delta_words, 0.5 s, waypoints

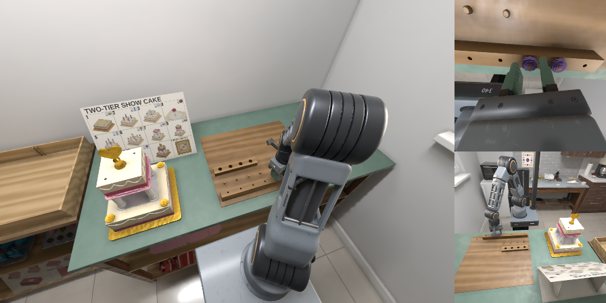R 213 607 413, 0 100 0, 84 0 54, 33. Base. Camera 683, 0 75 66, 100 0 0

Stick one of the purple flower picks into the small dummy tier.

R left 1 down 19 open 8
